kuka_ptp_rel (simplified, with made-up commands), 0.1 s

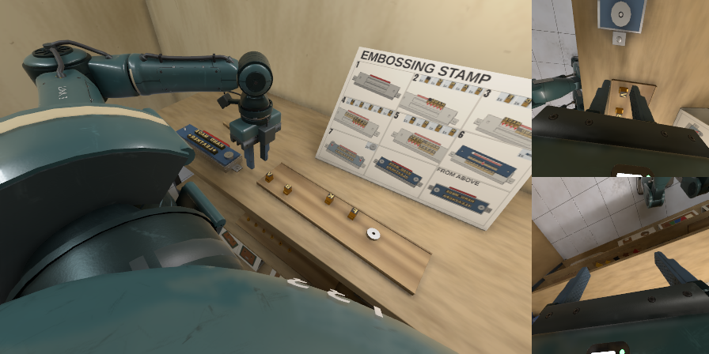R joints 40 112 -14 123 -60 103 -153, 260 -404 257, 0 0 -100, 0 100 0, 110. L joints 96 89 -98 124 89 -88 -53, 332 385 71, 0 0 -100, 100 4 0, 34. Torso joints 334. Base. Head 49 47. Camera 81 61 442, 45 52 -73, 76 -65 0

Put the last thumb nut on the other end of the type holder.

R: PTP_REL {A1 0.07, A2 -0.01, A3 -0.11, A4 0.03, A5 -0.04, A6 -0.03, A7 -0.01}
L: PTP_REL {A1 3.32, A2 -5.18, A3 -3.93, A4 0.58, A5 0.44, A6 1.25, A7 5.62}
